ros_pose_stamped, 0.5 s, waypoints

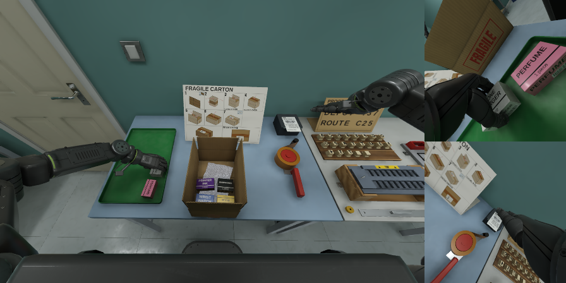R 499 -402 1143, -17 0 -98, 98 -1 -17, 24, tips 47 87 62, 22 120 81, 3 129 86, -15 119 85, -33 104 70. L 465 263 882, 20 -2 -98, 10 100 0, 48, tips 13 -11 104, 18 -72 106, 3 -72 105, -11 -71 102, -23 -71 92. Base. Head 0 52. Camera 129 0 1529, 61 0 -79, 0 -100 0
right_pose: {position: {x: 0.4985, y: -0.4015, z: 1.1428}, orientation: {x: -0.707, y: -0.702, z: 0.063, w: 0.060}}
right_gripper: {position: 0.0245}
right_thumb: {thumb_x: 0.0466, thumb_y: 0.0874, thumb_z: 0.0623}
right_index: {index_x: 0.0224, index_y: 0.1204, index_z: 0.0813}
right_middle: {middle_x: 0.0033, middle_y: 0.1286, middle_z: 0.0858}
right_ring: {ring_x: -0.0146, ring_y: 0.1192, ring_z: 0.0851}
right_little: {little_x: -0.0334, little_y: 0.1044, little_z: 0.0704}
left_pose: {position: {x: 0.4649, y: 0.2632, z: 0.8823}, orientation: {x: 0.049, y: 0.993, z: -0.004, w: 0.103}}
left_gripper: {position: 0.0483}
left_thumb: {thumb_x: 0.0135, thumb_y: -0.0107, thumb_z: 0.1043}
left_index: {index_x: 0.0175, index_y: -0.0715, index_z: 0.1055}
left_middle: {middle_x: 0.0031, middle_y: -0.0716, middle_z: 0.1050}
left_ring: {ring_x: -0.0107, ring_y: -0.0710, ring_z: 0.1024}
left_little: {little_x: -0.0234, little_y: -0.0711, little_z: 0.0916}
base: {forward: 0.0000, left: 0.0000, turn_left: 0.000}
head: {pan: -0.001, tilt: 0.909}

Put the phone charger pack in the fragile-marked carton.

right_pose: {position: {x: 0.4982, y: -0.4015, z: 1.1430}, orientation: {x: -0.707, y: -0.702, z: 0.062, w: 0.060}}
right_gripper: {position: 0.0247}
right_thumb: {thumb_x: 0.0465, thumb_y: 0.0869, thumb_z: 0.0629}
right_index: {index_x: 0.0223, index_y: 0.1198, index_z: 0.0815}
right_ring: {ring_x: -0.0152, ring_y: 0.1213, ring_z: 0.0821}
right_little: {little_x: -0.0334, little_y: 0.1045, little_z: 0.0705}
left_pose: {position: {x: 0.4637, y: 0.2162, z: 1.0038}, orientation: {x: -0.118, y: 0.988, z: -0.004, w: 0.095}}
left_gripper: {position: 0.0327}
left_thumb: {thumb_x: 0.0135, thumb_y: -0.0226, thumb_z: 0.1034}
left_index: {index_x: 0.0175, index_y: -0.0639, index_z: 0.1055}
left_middle: {middle_x: 0.0031, middle_y: -0.0660, middle_z: 0.1049}
left_ring: {ring_x: -0.0104, ring_y: -0.0699, ring_z: 0.1023}
left_little: {little_x: -0.0235, little_y: -0.0668, little_z: 0.0916}
base: {forward: -0.0002, left: 0.0001, turn_left: 0.000}
head: {pan: 0.001, tilt: 0.909}
